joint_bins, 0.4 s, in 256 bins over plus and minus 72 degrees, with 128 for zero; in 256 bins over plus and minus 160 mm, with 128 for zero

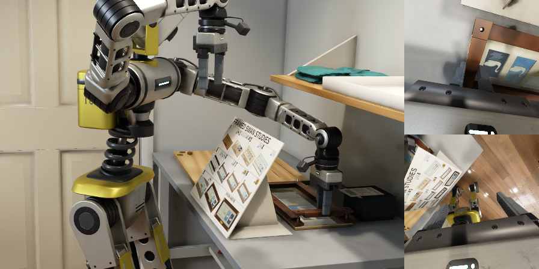R joints 147 43 -106 113 -44 97 -113, 303 -157 435, 0 0 -100, 0 -100 0, 110. L joints 76 13 -91 50 -98 77 -109, 568 113 57, 0 0 -100, -54 84 0, 27. Torso joints 450. Base. Camera 750 -1550 600, -31 93 -20, 95 32 3

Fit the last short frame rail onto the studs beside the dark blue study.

128 128 128 128 128 128 128 255 127 127 128 125 128 127 127 42 128 128 128 128
